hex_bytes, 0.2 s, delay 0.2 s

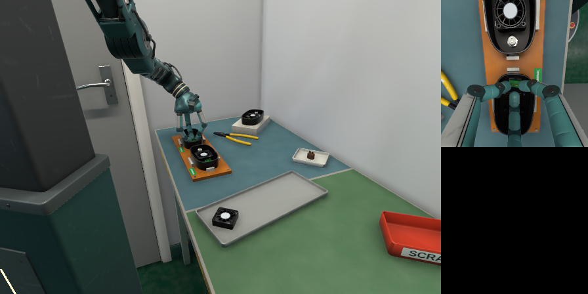R -116 368 853, 9 98 -18, -97 12 20, 13, tips 0 -16 151, 15 9 152, -9 5 149. Base. Camera 1210, -2 43 90, 100 4 0

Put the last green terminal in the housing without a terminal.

7F78017E77CB8027F5E4A8007F180180E80E8027F3812805800800800
